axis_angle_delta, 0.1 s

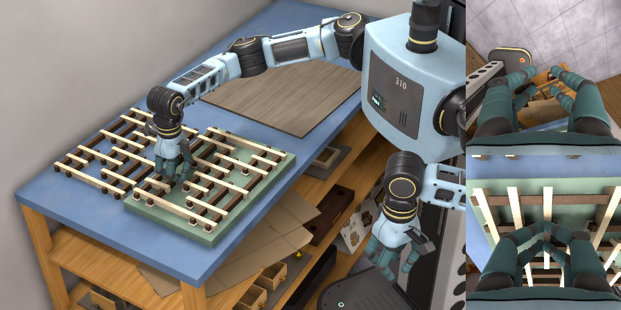R 580 -238 856, 0 0 -100, -87 -50 0, 0, tips 18 -4 129, 19 6 129, -19 4 129, -19 -6 129. L 342 332 944, 1 -1 -100, 100 6 1, 20, tips 19 18 131, 19 -18 131, -19 -18 131, -19 18 131. Base. Camera 956 1053 1911, -31 -74 -60, -91 42 -6

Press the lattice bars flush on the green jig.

right position: 0.1 0.0 1.0; rotation: 0.57 0.80 -0.17 0.1; thumb: 0.0 0.9 -0.5; index: 0.0 -1.6 -0.9; middle: 0.0 -1.5 -0.9; ring: 0.0 1.6 -0.9
left position: 0.2 0.0 0.0; rotation: 0.96 0.27 -0.01 0.1; thumb: 0.0 -0.1 0.0; index: 0.0 0.0 0.0; middle: 0.0 0.1 0.0; ring: 0.0 0.0 0.0
base: 0.0 0.0 0.0
